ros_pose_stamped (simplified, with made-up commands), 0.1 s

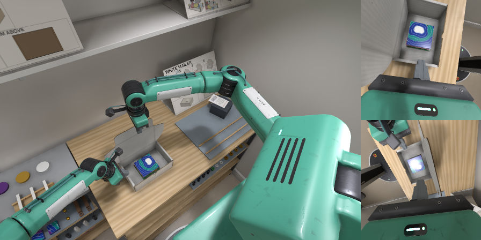R 579 19 1125, 0 0 -100, 100 -10 0, 0. L 530 131 930, 3 -50 -86, -100 -7 0, 0. Base. Camera 112 206 1799, 48 -42 -77, -58 -81 8
right_pose: {position: {x: 0.5785, y: 0.0192, z: 1.1247}, orientation: {x: 0.741, y: 0.672, z: 0.001, w: 0.003}}
right_gripper: {position: 0.0000}
left_pose: {position: {x: 0.5299, y: 0.1313, z: 0.9299}, orientation: {x: 0.706, y: -0.659, z: 0.189, w: 0.180}}
left_gripper: {position: 0.0000}
base: {forward: 0.0000, left: 0.0000, turn_left: 0.000}

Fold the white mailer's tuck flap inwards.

right_pose: {position: {x: 0.6077, y: 0.0209, z: 1.1196}, orientation: {x: 0.686, y: 0.728, z: 0.000, w: 0.007}}
left_pose: {position: {x: 0.5314, y: 0.1309, z: 0.9168}, orientation: {x: 0.703, y: -0.662, z: 0.189, w: 0.181}}
left_gripper: {position: 0.0001}
base: {forward: 0.0000, left: 0.0001, turn_left: 0.000}
